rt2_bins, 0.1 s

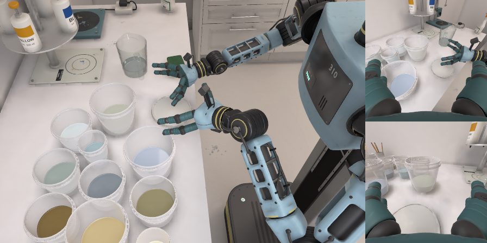R 520 -258 113, 93 35 -13, 35 -94 0, 112, tips 18 -87 118, 19 87 118, -19 87 118, -19 -87 118. L 454 -32 241, 63 -65 -43, -71 -70 1, 112, tips 19 89 117, 19 -87 118, -19 -87 118, -19 88 117. Camera 486 521 874, -3 -62 -78, -100 5 0

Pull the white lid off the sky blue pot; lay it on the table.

0 137 133 125 128 125 128 0 128 128 128 128 128 128 128 128 128 128 128 128 128 128 128 128 128 128 0 128 128 128 128 128 128 128 128 128 128 128 128
